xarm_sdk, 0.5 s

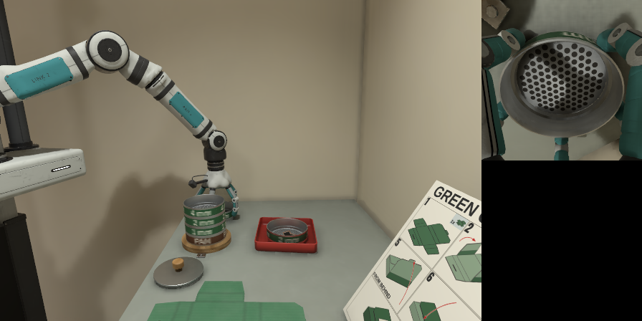R 453 488 848, 0 0 -100, -11 99 0, 116, tips 0 -67 147, 62 -21 147, 39 53 147, -39 53 146, -63 -21 146. Base. Camera 882 -399 1240, -35 91 -21, 94 34 -4
arm.set_servo_cartesian([453.0, 487.6, 848.1, 180.0, 0.0, -173.9])
arm.set_gripper_position(626)
arm.move_thumb(0.0, -67.3, 147.0)
arm.move_index(62.3, -20.8, 146.5)
arm.move_middle(38.9, 52.8, 146.5)
arm.move_ring(-38.9, 53.1, 146.4)
arm.move_little(-62.6, -20.9, 146.4)
base.move(0.0, 0.0, 0.0)

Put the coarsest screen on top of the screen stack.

arm.set_servo_cartesian([454.0, 480.7, 925.9, 179.9, 0.0, -174.4])
arm.set_gripper_position(532)
arm.move_thumb(0.0, -56.3, 147.0)
arm.move_index(41.3, -13.8, 145.5)
arm.move_middle(25.9, 35.8, 145.5)
arm.move_ring(-25.5, 36.0, 145.4)
arm.move_little(-40.6, -12.9, 145.3)
base.move(0.1, 0.0, 0.0)
